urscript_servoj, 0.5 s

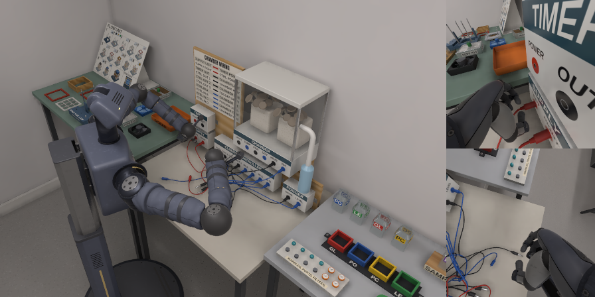R joints 112 63 -105 132 -87 83 -16, 414 -200 1030, 18 60 -78, 0 -79 -61, 9, tips 18 30 106, 18 64 108, 7 43 74, -10 40 66, -22 39 60. L joints 89 48 -123 96 -130 87 -2, 553 405 849, 44 13 -89, 29 -96 0, 8, tips 17 -30 105, 18 -62 107, 6 -45 63, -10 -43 56, -22 -42 51. Torso joints 702. Base. Camera -142 -1209 2133, 39 69 -61, 88 -48 1
servoj([1.9492, 1.1049, -1.8388, 2.3017, -1.5267, 1.4539, -0.2825]) # right
rq_move(231) # right
set_thumb([0.018, 0.030, 0.106]) # right
set_index([0.018, 0.064, 0.108]) # right
set_middle([0.007, 0.043, 0.074]) # right
set_ring([-0.010, 0.040, 0.066]) # right
set_little([-0.022, 0.039, 0.060]) # right
servoj([1.5577, 0.8384, -2.1514, 1.6811, -2.2713, 1.5170, -0.0335]) # left
rq_move(234) # left
set_thumb([0.017, -0.030, 0.105]) # left
set_index([0.018, -0.062, 0.107]) # left
set_middle([0.006, -0.045, 0.063]) # left
set_ring([-0.010, -0.043, 0.056]) # left
set_little([-0.022, -0.042, 0.051]) # left
set_torso([0.702])
set_base([0.000, 0.000, 0.0000])

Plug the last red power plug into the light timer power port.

servoj([1.9447, 1.1044, -1.8416, 2.3017, -1.5328, 1.4499, -0.2815]) # right
rq_move(230) # right
set_thumb([0.017, 0.030, 0.106]) # right
set_index([0.017, 0.064, 0.108]) # right
set_little([-0.021, 0.039, 0.059]) # right
servoj([1.5334, 0.6888, -2.0575, 1.8548, -2.0454, 1.8312, 0.3693]) # left
rq_move(232) # left
set_thumb([0.017, -0.030, 0.106]) # left
set_index([0.018, -0.064, 0.108]) # left
set_middle([0.006, -0.043, 0.073]) # left
set_ring([-0.010, -0.040, 0.065]) # left
set_little([-0.022, -0.040, 0.058]) # left
set_torso([0.703])
set_base([0.000, 0.000, 0.0002])
